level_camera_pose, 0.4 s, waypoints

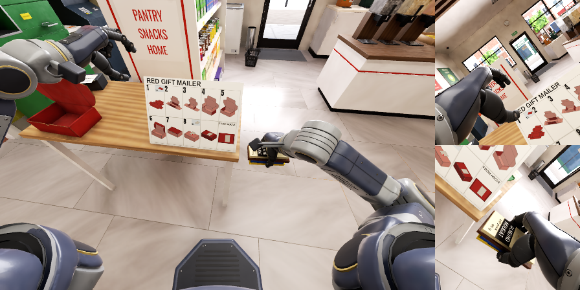R 172 419 296, 0 100 0, 0 0 100, 49, tips 15 16 124, 21 81 125, 3 80 125, -13 81 122, -27 79 109. L -254 163 438, 24 71 67, -24 71 -66, 62, tips 15 -8 124, 24 -85 125, 6 -85 125, -10 -41 66, -21 -39 60. Base. Head 0 50. Camera 1347, 0 77 64, 100 0 0
R543605324500600500500500600049t500500500i500500500m500500500r500500500l500500500 L436541359524571567476571434062t500500500i500500500m500500500r500500500l500500500 B500500500 E500500

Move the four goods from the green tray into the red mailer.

R543605324500600500500500600034t501525494i501484498m501493499r500499500l501499500 L436541360524571567476571434062 B503544493 E499500
